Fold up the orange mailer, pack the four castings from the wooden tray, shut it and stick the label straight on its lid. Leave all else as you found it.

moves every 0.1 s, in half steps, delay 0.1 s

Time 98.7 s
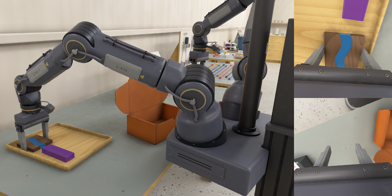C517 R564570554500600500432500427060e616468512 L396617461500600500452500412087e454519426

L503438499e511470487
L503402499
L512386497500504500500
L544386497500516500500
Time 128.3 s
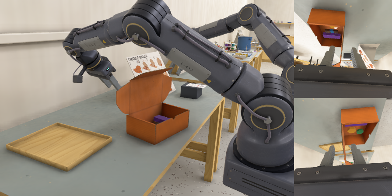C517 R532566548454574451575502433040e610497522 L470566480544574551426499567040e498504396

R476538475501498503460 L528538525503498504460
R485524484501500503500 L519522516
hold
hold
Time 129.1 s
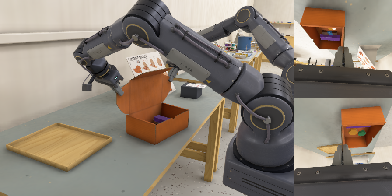C517 R528573544454574452575504434002e607499522 L475573484542574552425496566002e498504396

R504498497500502500500 L504498497502498501500
R507498495500516500500 L507498495502486501500
R511498490499532502500 L513498491503468499500
R516498481499548502500e539444466 L520500487503452499500
R516498477499558502500 L527500486501442498500
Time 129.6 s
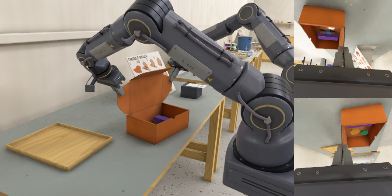C517 R528573544448574457567504426002e611495521 L476573484536574557418496557002e500501393

R514498471499566502500 L530500488501434498500
R511498468497570501500 L533500492501430498500
R508498466497572501500 L535500497501428498500
R504498464497572501500 L536500500502428496500
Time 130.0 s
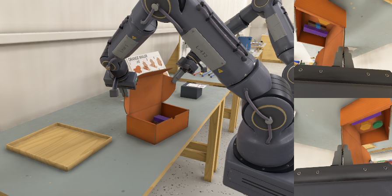C517 R531573539434573483529504404002e620483511 L481573481508573568401496516002e510488384

R501498470497562501500 L532500502502438496500
R497498474496552503500 L526500506501450498500
R494500480498546504500 L522500509501456498500
R494498480499546502500 L522500510501456498500
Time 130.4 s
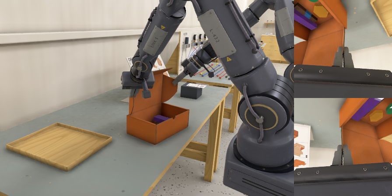C517 R532574532432572515480502402002e623476501 L487573481476572565406498467002e527476393

R493498479499544502500 L521500512501456498500
R492498480499544502500 L521502512501458498500
R490498480499546502500e456492454 L521502512501456498500
R490498480497546501500e453496455 L521506512499454497500
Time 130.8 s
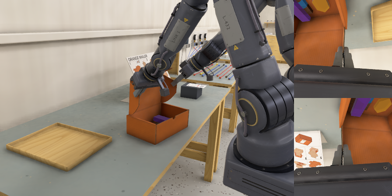C517 R531574529439572533453501412002e617474495 L490573483459572557418499442002e540472406

R494502480499544502500 L523504513501456498500
R504508478502534505500 L525510508505466503500e588518567
R514516476506520510500 L525520494509480509500e506508516
R524526474512510512500 L527530480511490514500e442500487
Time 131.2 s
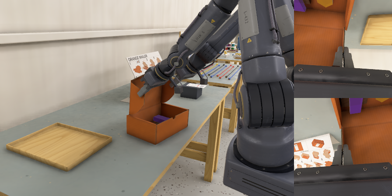C517 R529574525449570550429500429002e609473487 L494574485444570544439500421002e565474424

R526534473515504516500 L528538474515498516500e430510497
R530544475516502517500 L528548474516500517500e444526528
R529554476517500519500 L527556475517500519500
R527562480521498521500 L524564478516502521500
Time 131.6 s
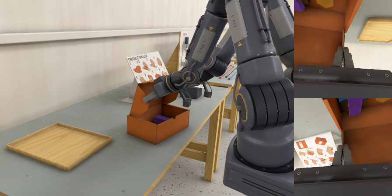C517 R534580520443557559427498432003e603477490 L500579481434557549442502419003e553475423

R522562486522498519500 L519566483517504524500
R516560490521496517500 L513562486516504523500
R512548494517498515500 L508550493514504518514
R508528497510500507500 L505532498
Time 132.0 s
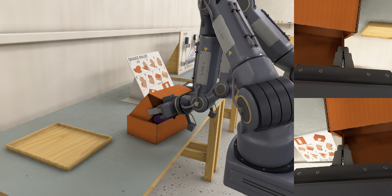C517 R538591517434538565429496430003e584492495 L504590477427537557439504421002e549490443

L502518501498500499500
L502510501
hold
hold
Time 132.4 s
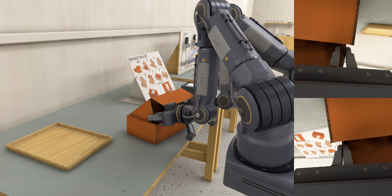C517 R539593516431530566430496429002e578499495 L504594476426532559438503421016e549498449

L511498496
L532488475
L539476452495502496500
L516470430487506489500
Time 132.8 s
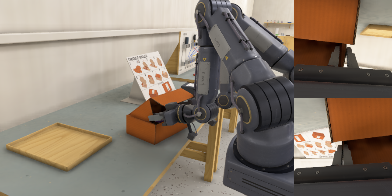C517 R539593516431531566430496429002e578499495 L506593475426533559439503421017e550496448

L484472423481508480540e465416398
L462474433478510467540e456402352
L455476451480512459540
L451474472483510452540
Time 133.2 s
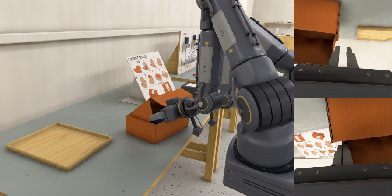C517 R539593516431531566430496429002e578499495 L504587460437552558434505425017e543476420

R502506501 L454474489488510447540
L462476500490508453540
L473484500490506466540
L482490505491504473528
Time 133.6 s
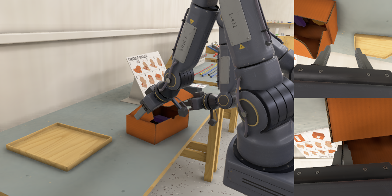C517 R539593516431531566430496429002e578499495 L496583458460572557433519428067e538471395

L485490508493504474500
L483488507494504475500
L480488519492508470500e441534456
L481490549488514456500
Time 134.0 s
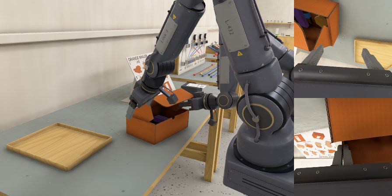C517 R539593516431531566430496429002e578499495 L492581459475581553436527428095e530474382

L487490578485520444500
L490492593482524440500
L501498598482524445500
L523510595488518461500
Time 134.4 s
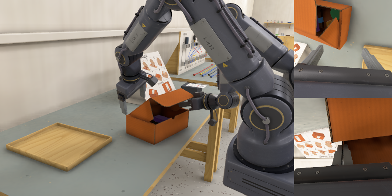C517 R539593516431531566430496429002e578499495 L488579473512588545440543433095e512486387

L538518583493510477500
L543522563
L532518540
L518510518500500500500
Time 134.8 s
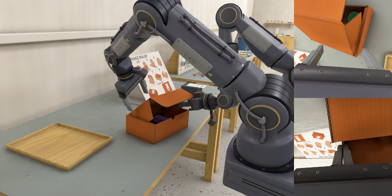C517 R539593516431531566430496429002e578499495 L494583491533586538443550435095e504498404

hold
hold
hold
hold
L506520510500502500500
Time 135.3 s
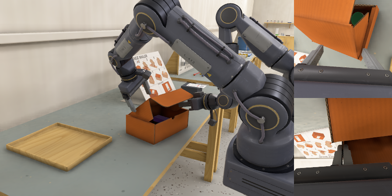C517 R539593516431531566430496429002e578499495 L495584492534586538443550435095e504499405

L510538516
L509544513502502501500
R504504502498500495515 L503532504503500499500
L501518498503500499500
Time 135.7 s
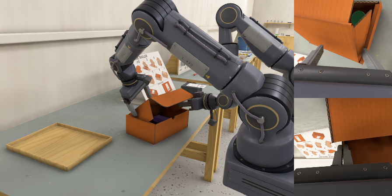C517 R539593516431531566430496429002e578499495 L497591494534586538442551436095e502503408

hold
R502504501499502497500
R504500497
R520490481
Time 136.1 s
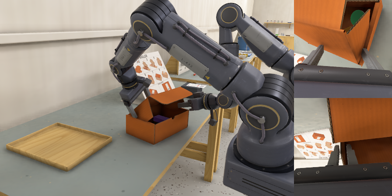C517 R539594516432532566430497429017e578499495 L497591494534586538443551436094e502503408

R543480467499500497500
R562472477493496488500
R571466495485494480483
R568448497481494475500
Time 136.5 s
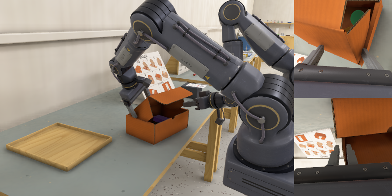C517 R548590512433538564431498428017e587490495 L496591494534586538443551436094e502503408

R558430486483496476500
R534414461486496482500
R511410441488498488500
R467428426486498493500
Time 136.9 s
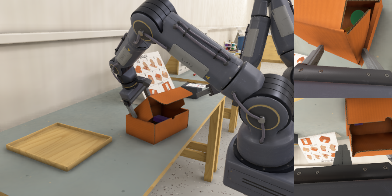C517 R557578509437553557433500426000e613473489 L497591494534586538443551436094e502503408

R427458425484500497500
R400480427483500498500
R395492432485500499500
R406502446488500501500
